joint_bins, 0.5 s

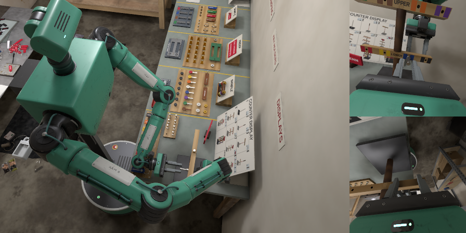R joints 83 20 -118 67 117 -81 -140, 586 -150 147, -48 0 -88, 1 -100 0, 50. L joints 48 -3 -116 83 -37 -104 -68, 503 -117 142, 100 1 -1, 1 -100 -1, 23. Torso joints 830. Base. Camera 538 -515 1299, -8 51 -85, 99 17 1

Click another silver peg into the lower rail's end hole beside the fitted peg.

128 128 128 127 128 128 128 117 115 161 155 178 150 140 102 61 128 128 128 128
